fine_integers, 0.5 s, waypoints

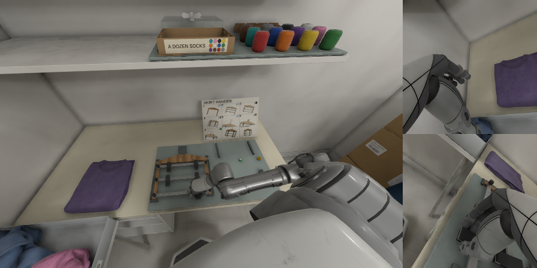R 360 -150 799, 1 1 -100, 42 91 1, 23, tips 15 31 134, 26 70 135, 7 71 135, -12 47 60. L 496 450 1171, 0 0 -100, -100 0 0, 104, tips 9 10 133, 25 -112 135, 6 -113 135, -11 -113 131. Base. Head -29 46. Camera 124 -38 1536, 61 -33 -72, -48 -88 0
35970,-15027,79857,6681,30659,224,2303,1540,3134,13411,2602,7008,13544,716,7108,13479,-1154,4690,6025,49555,44968,117135,22200,-22200,-12,10370,877,990,13309,2491,-11246,13485,647,-11257,13531,-1139,-11329,13127,0,0,0,-4993,7980

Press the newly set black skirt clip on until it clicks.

36245,-14885,81686,6687,30692,79,2736,1541,2940,13413,2608,7166,13542,714,7269,13478,-1153,4568,6664,49558,44972,117131,22196,-22197,-14,10370,877,990,13309,2492,-11246,13485,647,-11256,13531,-1140,-11329,13127,-8,0,1,-4989,7979
